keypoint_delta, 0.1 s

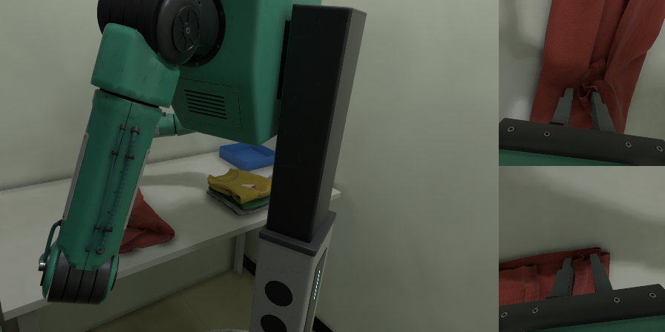R -420 577 1148, 22 94 27, 72 -34 61, 26. L -322 570 877, 14 93 34, 72 -34 60, 26. Base. Camera 603, 3 38 92, 100 -9 0

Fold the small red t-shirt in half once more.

R496497496484502488486509490 L494496496485508490485501488 B500500500
